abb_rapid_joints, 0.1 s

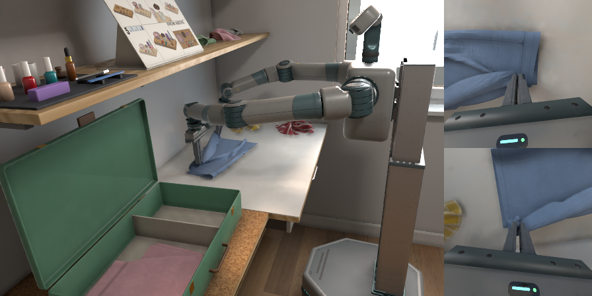R joints 91 18 -111 52 -87 61 -129, 859 -196 66, 28 0 -96, 24 97 7, 8. L joints 84 18 -93 51 90 -82 36, 785 177 51, -1 -2 -100, -4 100 -2, 4. Torso joints 693. Base. Camera -26 1497 738, 42 -82 -38, -90 -43 -7
T_ROB_R: MoveAbsJ [90.8,18.0,-110.7,52.2,-86.8,60.6,-129.3], vmax, fine, tool0;
T_ROB_R: g_MoveTo 8.2;
T_ROB_L: MoveAbsJ [83.7,18.0,-93.0,51.4,89.5,-81.7,36.0], vmax, fine, tool0;
T_ROB_L: g_MoveTo 4.4;
Set_torso [692.5];
Set_base [0.0,0.0,0.0];

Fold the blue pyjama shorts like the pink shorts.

T_ROB_R: MoveAbsJ [94.5,21.4,-112.4,60.0,-85.7,59.3,-114.9], vmax, fine, tool0;
T_ROB_R: g_MoveTo 5.8;
T_ROB_L: MoveAbsJ [85.2,20.7,-93.7,55.9,92.4,-81.8,48.0], vmax, fine, tool0;
T_ROB_L: g_MoveTo 0.0;
Set_torso [689.9];
Set_base [0.1,0.0,0.0];
